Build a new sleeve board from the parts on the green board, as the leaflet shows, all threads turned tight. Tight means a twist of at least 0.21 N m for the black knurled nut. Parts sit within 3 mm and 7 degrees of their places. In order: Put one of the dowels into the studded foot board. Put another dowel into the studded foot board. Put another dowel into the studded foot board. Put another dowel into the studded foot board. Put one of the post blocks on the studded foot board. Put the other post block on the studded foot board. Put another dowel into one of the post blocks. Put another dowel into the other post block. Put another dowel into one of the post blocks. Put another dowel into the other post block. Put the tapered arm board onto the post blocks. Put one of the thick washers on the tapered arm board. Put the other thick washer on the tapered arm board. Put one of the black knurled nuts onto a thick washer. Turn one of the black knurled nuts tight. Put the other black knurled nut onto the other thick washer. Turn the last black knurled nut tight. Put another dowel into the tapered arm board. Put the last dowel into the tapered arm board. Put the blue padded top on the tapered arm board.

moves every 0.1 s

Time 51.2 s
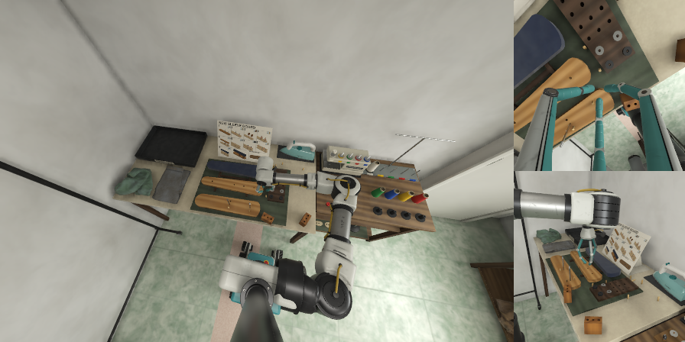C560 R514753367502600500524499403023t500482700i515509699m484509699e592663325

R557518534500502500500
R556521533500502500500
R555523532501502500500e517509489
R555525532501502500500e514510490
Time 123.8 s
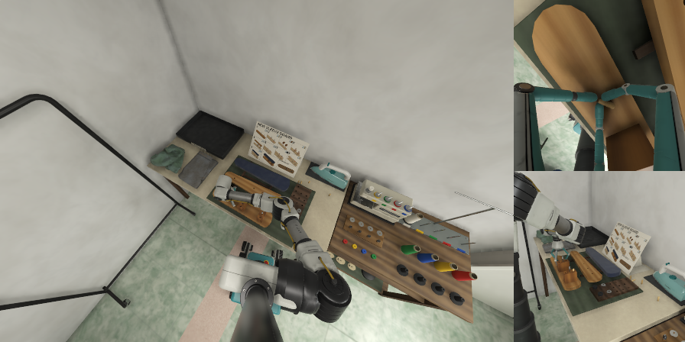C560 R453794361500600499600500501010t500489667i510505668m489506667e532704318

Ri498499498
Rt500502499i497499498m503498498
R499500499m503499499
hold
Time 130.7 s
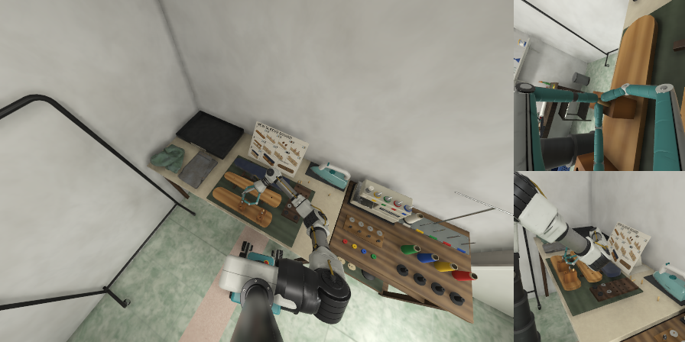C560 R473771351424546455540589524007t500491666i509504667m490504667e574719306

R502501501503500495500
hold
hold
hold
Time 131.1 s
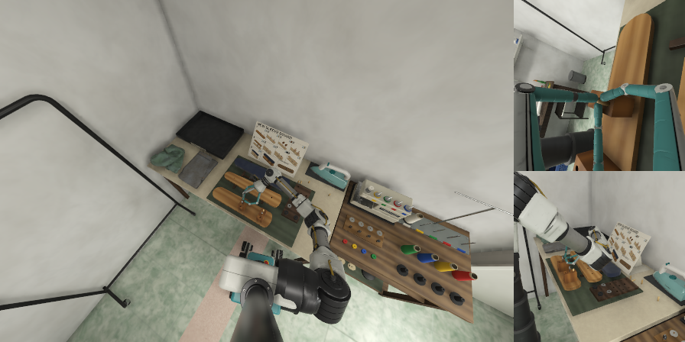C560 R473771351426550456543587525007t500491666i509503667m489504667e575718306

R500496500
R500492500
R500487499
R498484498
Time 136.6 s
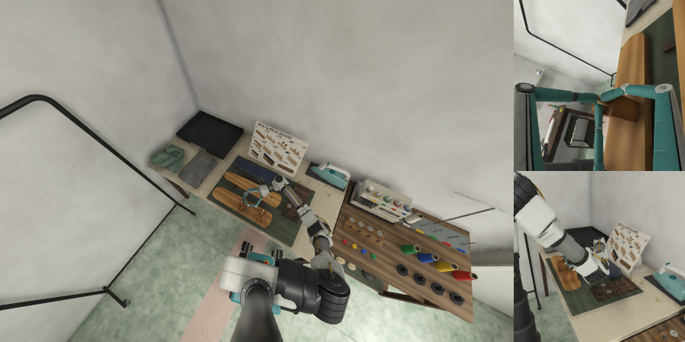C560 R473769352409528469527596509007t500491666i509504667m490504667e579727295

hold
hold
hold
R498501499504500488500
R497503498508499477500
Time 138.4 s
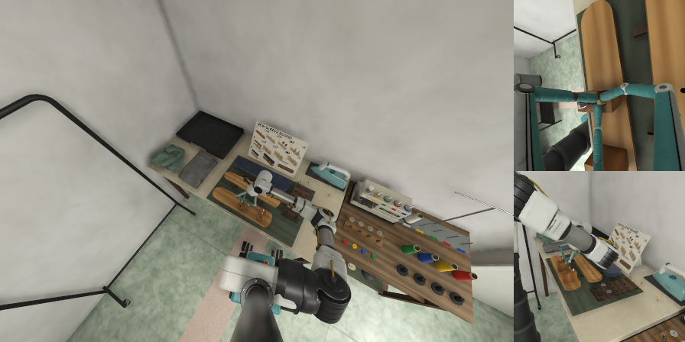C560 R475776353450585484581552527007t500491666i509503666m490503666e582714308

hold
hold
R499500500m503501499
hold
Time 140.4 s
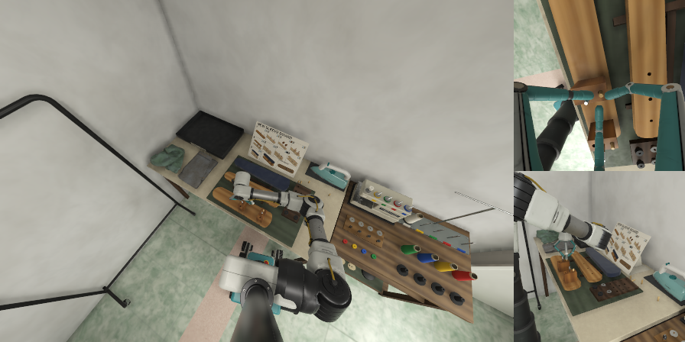C560 R479770354498600500595502532022t500482667i515509668m485509667e566703320

hold
hold
hold
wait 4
Rt500505500i496497500m504498500
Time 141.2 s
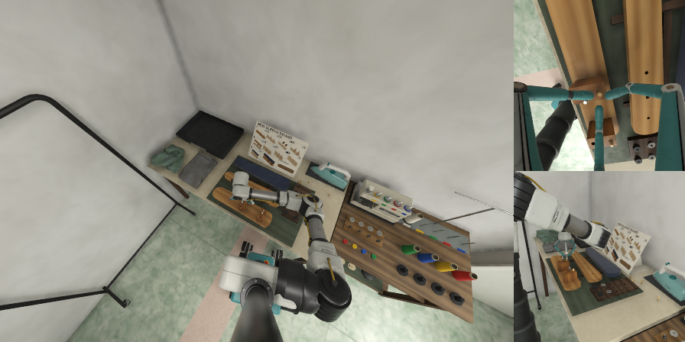C560 R480770354500600500595500532022t500482667i515509668m485508667e565702321

R499500499
Rt500505500i495497500m504498500e501496502
Rt500505500i495498500m504498500
Rt500505500i495498500m504498500
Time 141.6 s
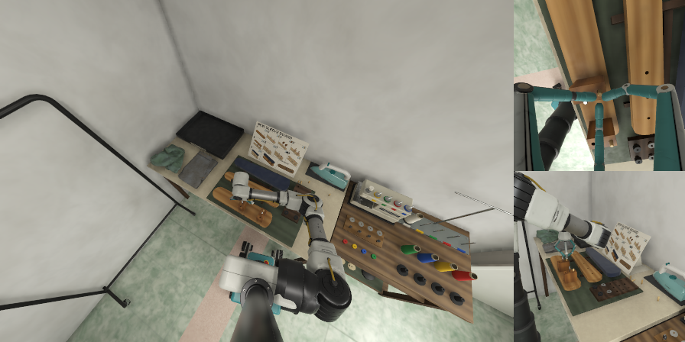C560 R480770354500600500595500532010t500489667i509505668m489506667e565701321

Rt500505500i495498500m504498500
Rt500505500i496497500m504498500
Rt500505500i496497500m504498500
R500501500t500504500m504498500
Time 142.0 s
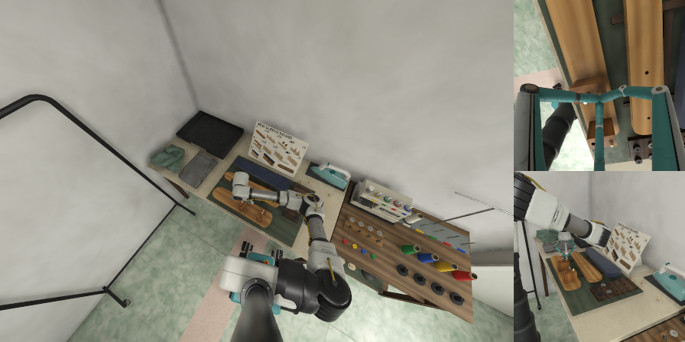C560 R479770354500600500595500532000t500494668i505503668m494504668e565701321

R500503500t500501499i498499498m501499499
R499506499t500504498i496497497m504498498
R499507499i495497497
R498508499t500504498
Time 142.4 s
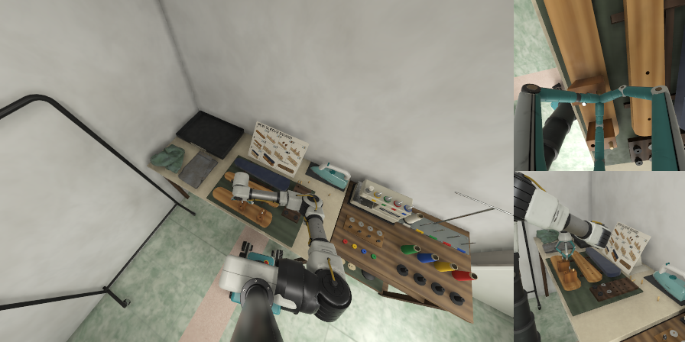C560 R480772354500600500595500532000t500495668i505503668m495504668e565702321

R499508499
R499508499
R499508499
R499507499
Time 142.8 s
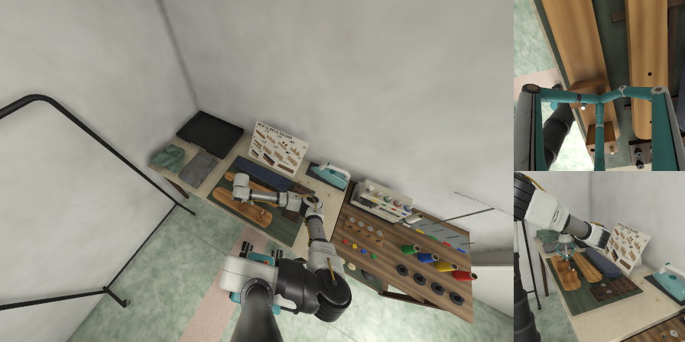C560 R480774354500600500595500532000t500496667i504504668m495504668e565703320

Rt500506497i492494495m507495496
Rt500514491i482488487m517489488
Rt500521485i474484479m525485480
Rt500521484i473483478m526484479
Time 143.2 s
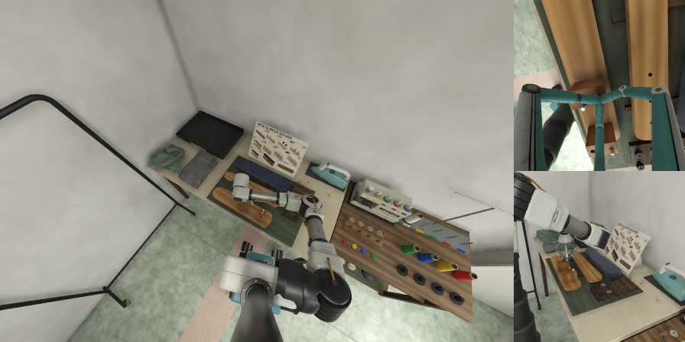C560 R479775355499600500595500532000t500497665i504503666m495503666e565703320

Ri474484479m525485480
Ri474484480m525485481
R500500498
R500497498
R500496499
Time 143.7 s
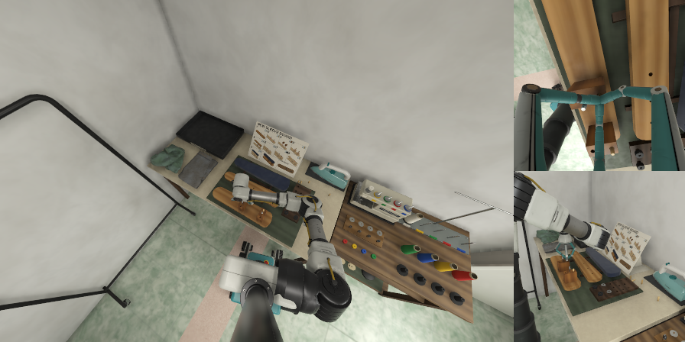C560 R479775354500600500595500532000t500497665i504503666m495503666e565703320

hold
hold
hold
hold
R499490499t500518487i477486483m523487484
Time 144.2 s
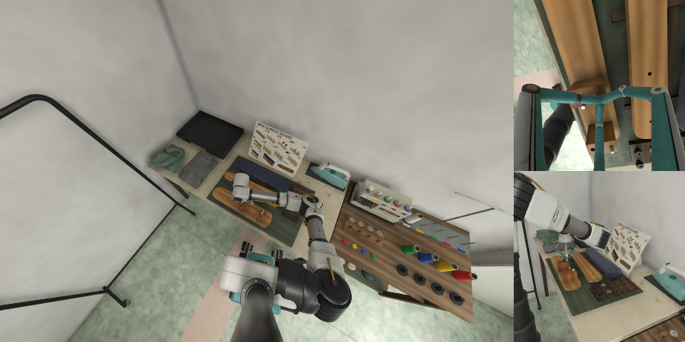C560 R480774354500600500595500532000t500497665i504503666m495503666e565703320

R499480499t500506494i489493492m511494492
R499466499t500492501i504502500m496502500
R499456499t500486502i511506502m490506502e501482510
R499452500e500478512
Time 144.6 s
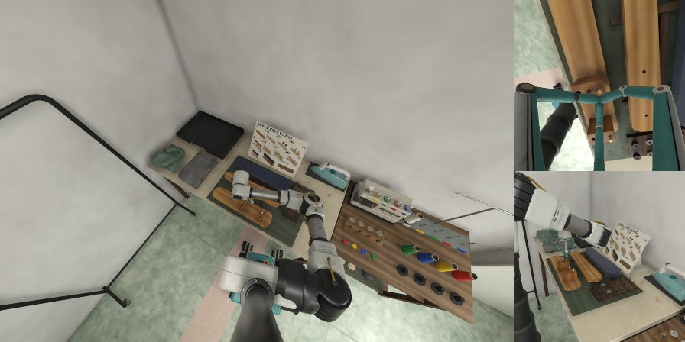C560 R480765354500600500595500532005t500490666i507504666m492504666e566700322

R498455500
R499470499m498501501
hold
R499495499t500501501i499499500m501500500
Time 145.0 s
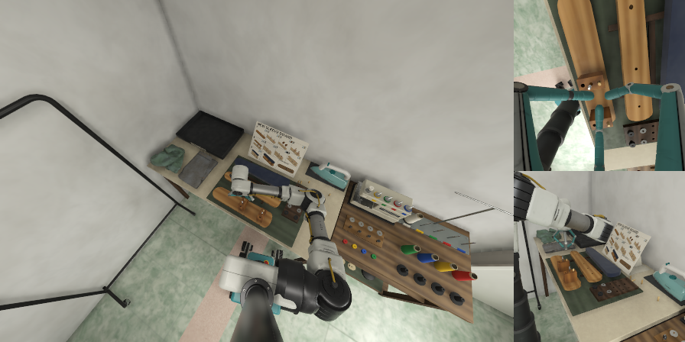C560 R480753354500600500595500532021t500483667i515509668m485508668e566694324

hold
Rt500501500
hold
Rt500497504i503502504m497501504
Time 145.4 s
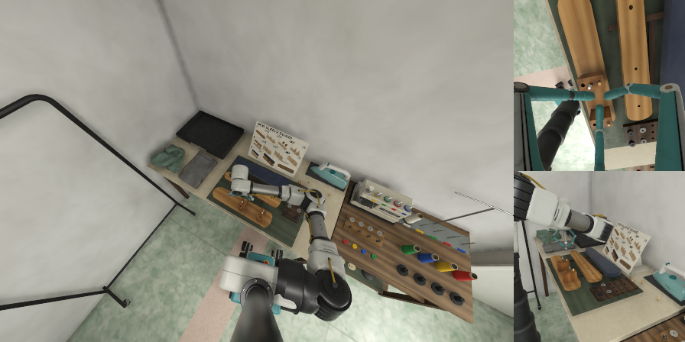C560 R480753354500600500595500532019t500484668i514508668m486508668e566694325

Rt500479519i517510519m484509519
Rt500451531i542524531m458524531
Rt500434526i553530527m448530527
Rt500446511i545526512m455526512
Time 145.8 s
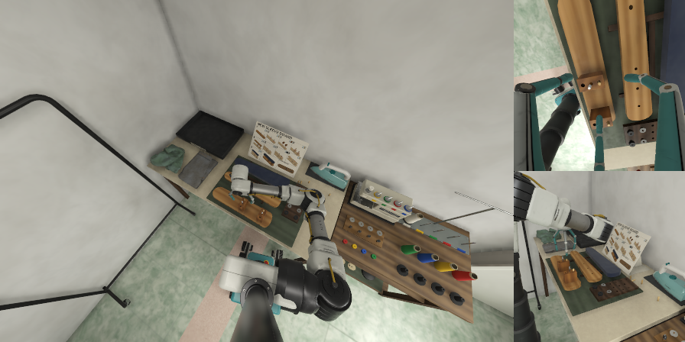C560 R480753354500600500595500532135t500423701i563536701m438536701e566694325

R499499499t500471501i529517501m470517501
Rt500489498
Rt500496500
Rt500498500
R504495500t500506500i495497500m505497500
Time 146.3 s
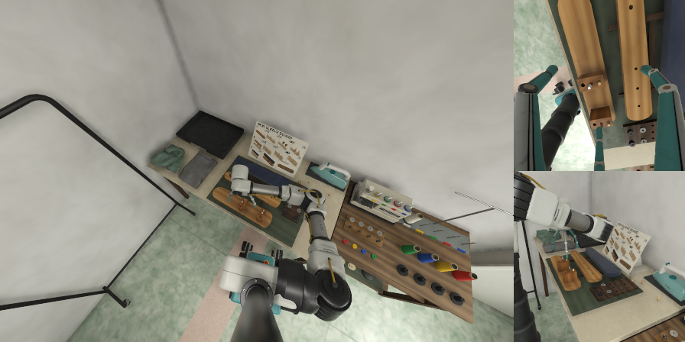C560 R480753354500600500595500532175t500404700i583548700m416548700e566694325

R513488501500499499500t500512500i490494500m510494500
R528484503t500511500m509495500
R545484504500498500500t500511499i491495499m509495499
R560488506500498500500t500511500i491495500m509495500
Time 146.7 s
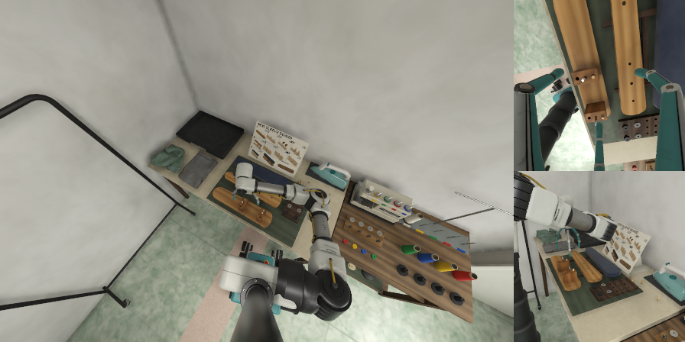C560 R488749355500600500594500533154t500417700i572541700m427542700e573693324

R568491507500497500500t500512500i491495500m509495500e559491484
R571495507t500513500i490494500m510494500
R571497508500497499500t500512500i490495500m509494500
R570499508t500512500i490494500m509495500
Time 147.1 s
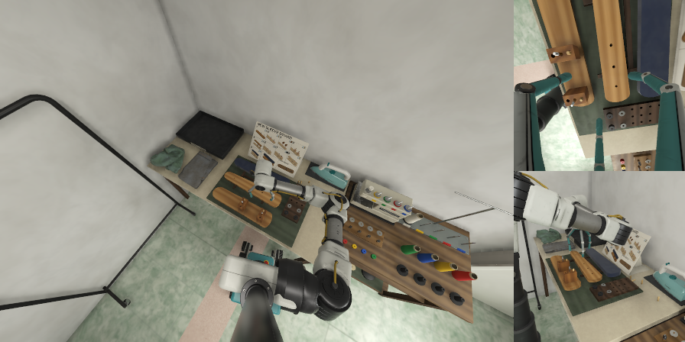C560 R511747358500600500593500536123t500434699i559534700m440535700e592690318

R570500508499497499500t500512500i490494500m510494500
R570502508499497500500t500512500i490494500m510495500
R570503507500497500500t500512500i490494500m510494500e548490468
R570504507500497500500t500512500i490494500m510494500
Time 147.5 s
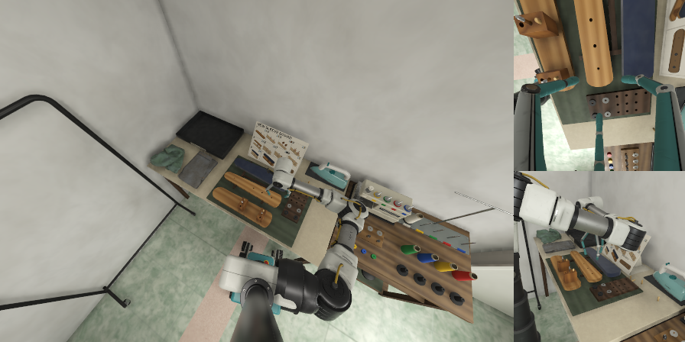C560 R535748361500600500592500539094t500449700i547527700m452528700e609688308

R571505507t500512500i490494500m510494500
R570506508500498499500t500512500i490494500m510494500
R570508508500498499500t500512500i490494500m511494500
R570509508500497499500t500512500i489494500m511494500
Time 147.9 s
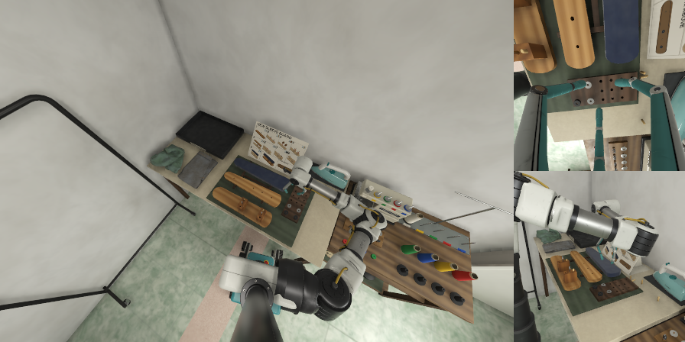C560 R558750364500600500591500541065t500465700i535520700m464520700e621685298

R570510507500497500500t500512500i489494500m511494500e527489470
R570511507500497500500t500512500i489494500m511494500
R569512507t500505500i489494500m511494500
R569514507501498499500t500505500i495497500m509494500
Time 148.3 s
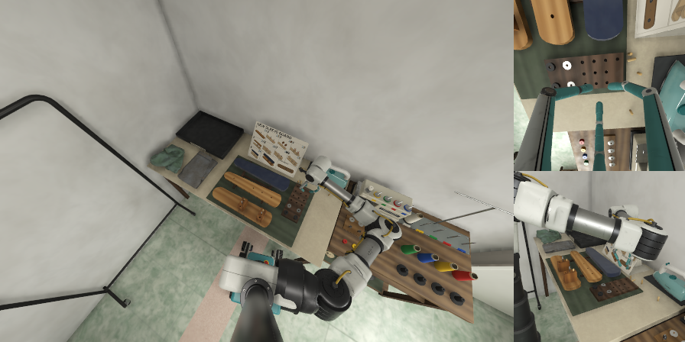C560 R582754367499600500590501544034t500479700i521512700m478513700e629682288

R568516507501497499500i495497500m505497500
R568519507500497499500t500504499i497498499m503498499
R567521507500497500500t500508498i490494497m508495497
R566526507t500499500i499499500m501500500
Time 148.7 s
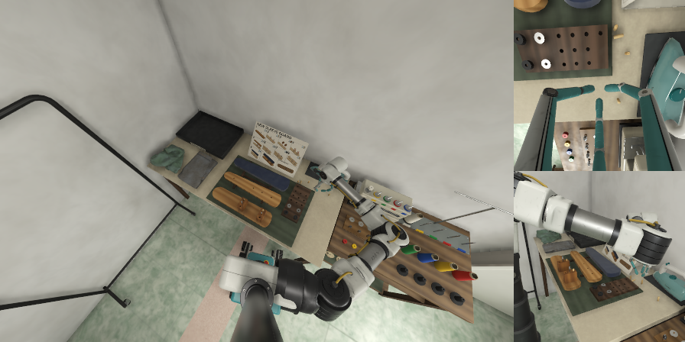C560 R605761370500600499588501547021t500484699i515508699m485508699e632681283

R563530507501497499500t500498501e501502497
R557537506
R549543505501497499500
R535546503
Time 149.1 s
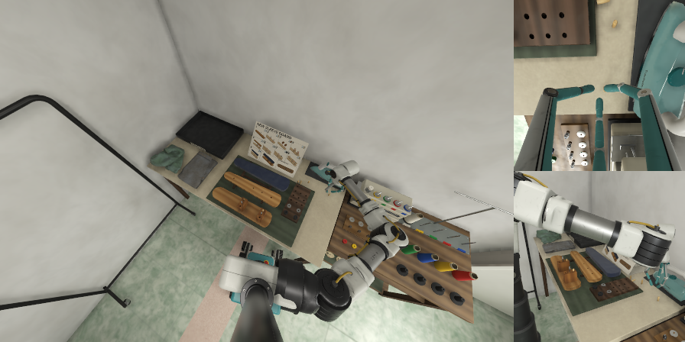C560 R626773373500600500587501550023t500482700i516509700m484509700e631683283

R520542501
R508530500
R501516499
hold
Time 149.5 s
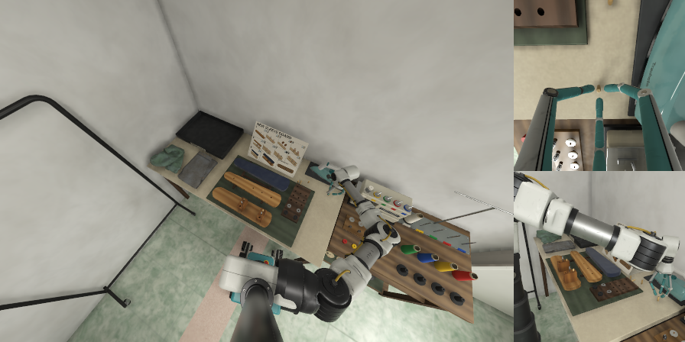C560 R631785374500600500586500551023t500482700i516509700m484509700e628688284

hold
hold
hold
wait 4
R499500499t500502499i497499499m503498499
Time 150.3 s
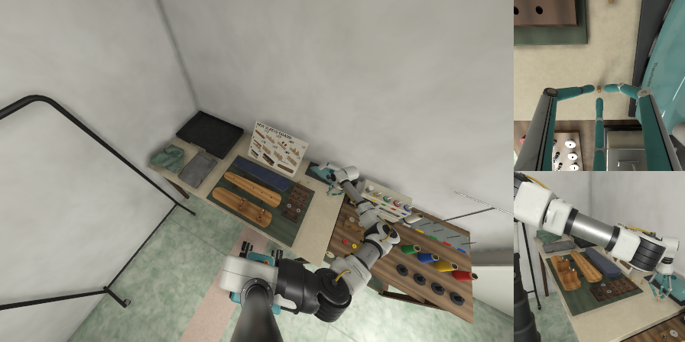C560 R631785374500600500586500551023t500482700i516509700m484509700e628688284

R500503498t500507498i492495497m508495497
R500506498t500502499i498499499m502498499
R500508498t500505499i493496498m507496498
R499507499t500497501i504502502m496502502
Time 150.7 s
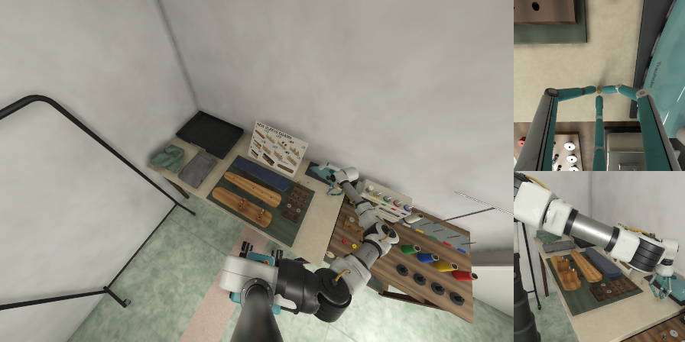C560 R631788373500600500586500550010t500487698i509505697m491505698e628689284

R499506499i503502502m497502502
hold
Rt500499501
hold
hold
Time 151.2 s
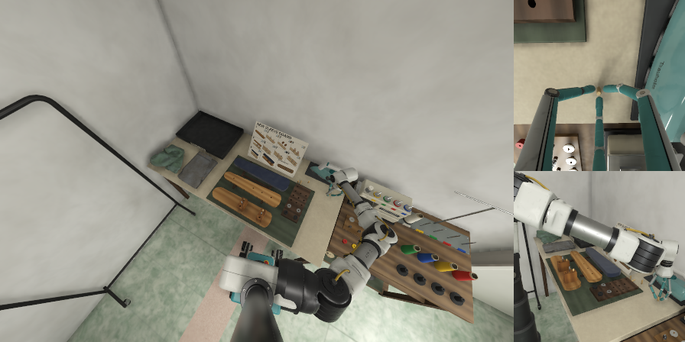C560 R631789373500600500586500551019t500484700i513508700m487508700e627690284

hold
Rt500503500i497499500m503498500
Rt500506500i495497500m505497500
hold
Rt500506500i495497500m505497500
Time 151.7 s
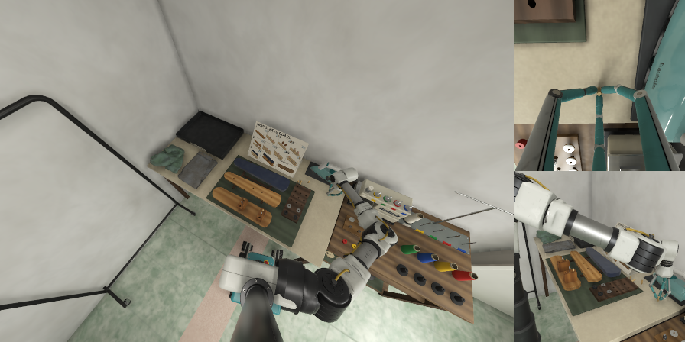C560 R631789373500600500586500551009t500489700i509505700m491505700e627690284

Rt500506500i495497500m505497500
Rt500502499i498499499m502499499
Rt500506497i491495496m509495496
Rt500511495i485491493m515491493
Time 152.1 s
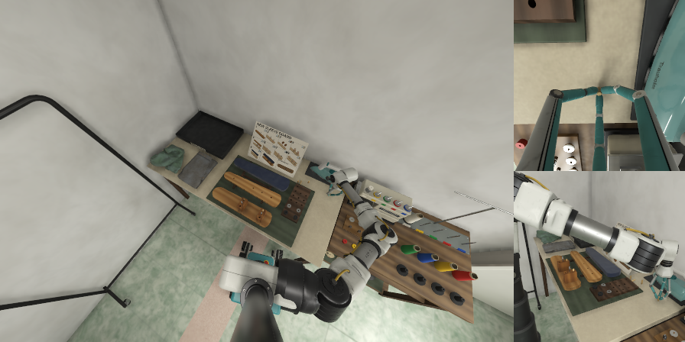C560 R631789373500600500586500551006t500491699i508505700m492505700e627690284

R499497499t500514494i482489491m518489491
R498487499
R497474498i483490492m517490492
R490458496500499500500e512482493
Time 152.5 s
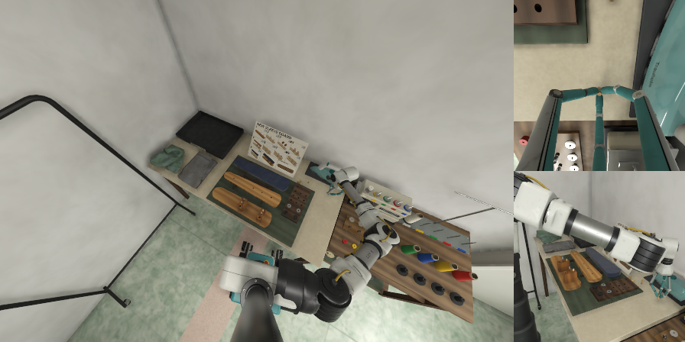C560 R631785373500600500586500551004t500492699i508504699m493504699e628689283

R482449493500498499500
R468447488
R456453483500498499500
R447460480500498500500
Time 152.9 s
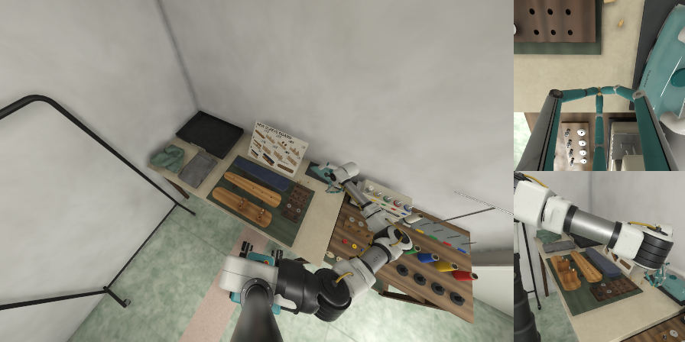C560 R620768369501600501585498553004t500492699i508504699m493504699e633682279

R442466479500497500500
R439471478
R437475477500497500500e502496498
R436479476e500497502
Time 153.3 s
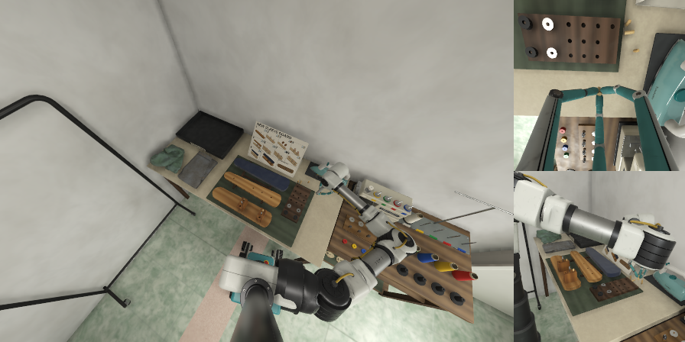C560 R600759362502600502583498555004t500492699i508504699m493504699e635681277

R436481476500497500500
R436483477
R435485477500498500500
R435487476500498500500
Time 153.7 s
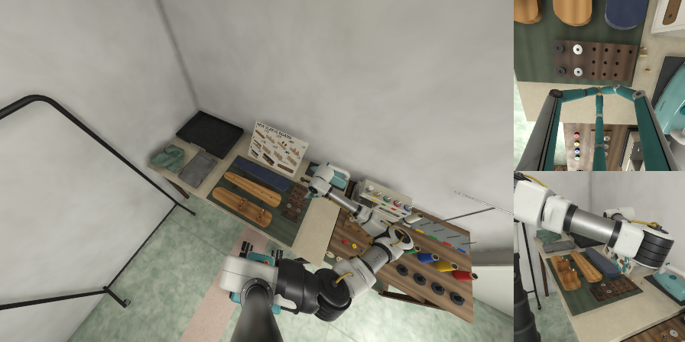C560 R579754354502600502582497557004t500492699i508504699m493504699e634681279

R434488476500497500500
R434489476
R434490476500497499500t500512496i482491492e481509526
R434492476e478509529
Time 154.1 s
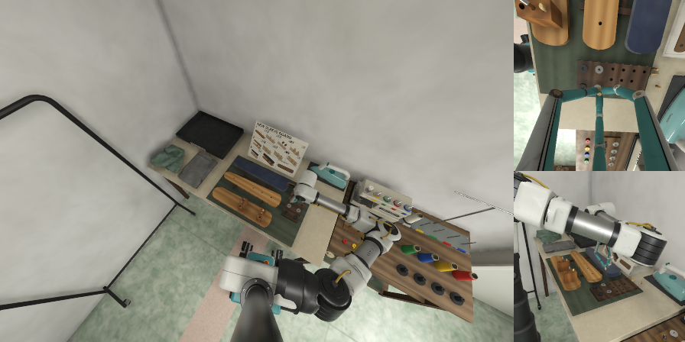C560 R558751346503600502580496560004t500492699i507505699m493504699e628685287

R434493476500497499500
R434495476
R434496476500498500500e466512533
R434498476500498500500e465502536
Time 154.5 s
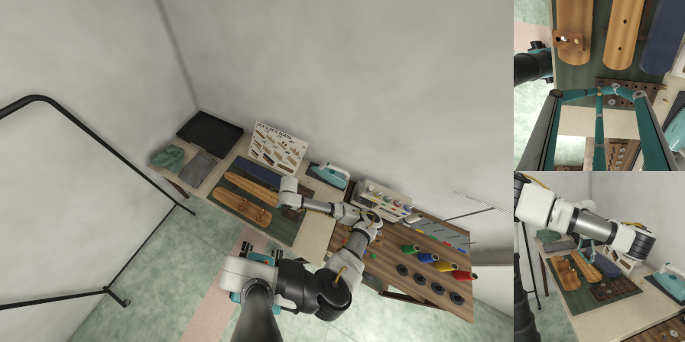C560 R536749338503600503579496562004t500492699i507505699m493504699e618689299

R433499475500497500500e461500537
R434502476500497500500e457504535
R435507476500497500500e454503534
R441516478e457502529
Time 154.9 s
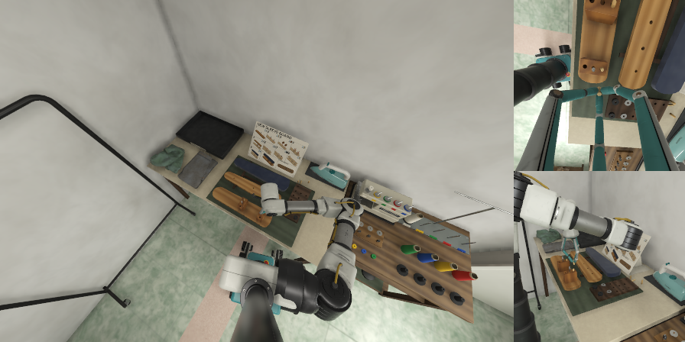C560 R515751330504600503576495564004t500492699i507505699m493504699e603690311

R450524481501498500500e462506521
R467530487
R483530493
R495521497500500500500
